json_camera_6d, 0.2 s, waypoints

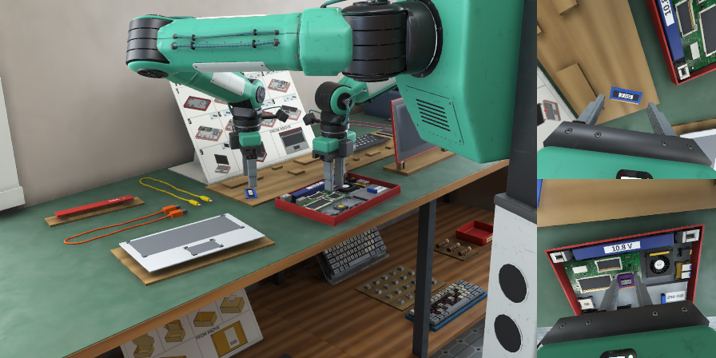R 159 10 1557, 3 94 33, 68 -26 69, 29. L -46 -7 1596, 4 94 34, 18 33 -93, 78. Base. Camera 582, -3 -94 -34
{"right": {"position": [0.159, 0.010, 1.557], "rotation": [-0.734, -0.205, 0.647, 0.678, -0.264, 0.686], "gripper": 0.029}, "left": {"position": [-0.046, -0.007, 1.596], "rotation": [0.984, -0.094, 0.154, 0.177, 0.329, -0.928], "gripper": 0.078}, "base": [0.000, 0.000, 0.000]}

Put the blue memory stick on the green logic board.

{"right": {"position": [0.158, 0.012, 1.555], "rotation": [-0.721, -0.208, 0.661, 0.692, -0.263, 0.673], "gripper": 0.023}, "left": {"position": [-0.047, -0.007, 1.597], "rotation": [0.988, -0.086, 0.127, 0.148, 0.331, -0.932], "gripper": 0.078}, "base": [0.000, 0.000, 0.000]}
